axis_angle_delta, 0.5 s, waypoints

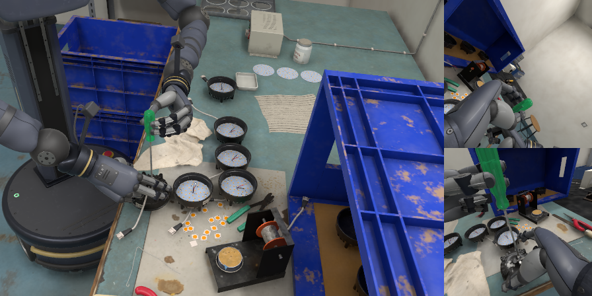R 594 -29 68, -13 69 -71, 98 19 0, 96, tips 15 -10 124, 24 103 125, 7 104 125, -10 40 65, -21 39 59. L 603 -18 228, 19 -98 1, -98 -19 0, 13, tips 15 -34 123, 25 -62 126, 7 -62 126, -10 -43 55, -22 -42 51. Camera 1139 -360 743, -52 53 -67, 65 75 9

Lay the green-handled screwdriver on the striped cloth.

right position: 0.0 0.0 0.0; thumb: 0.1 -0.1 0.0; index: 0.0 0.0 0.0; middle: 0.0 0.0 0.0; ring: 0.0 0.0 0.0; little: 0.0 0.0 0.0
left position: 0.1 0.1 0.8; rotation: 0.87 -0.06 0.50 0.3; gripper: 0.0; thumb: 0.0 -3.3 -1.6; index: -0.4 1.7 -0.7; middle: -0.2 1.6 -0.7; ring: 0.0 0.0 0.0; little: 0.1 0.1 0.1
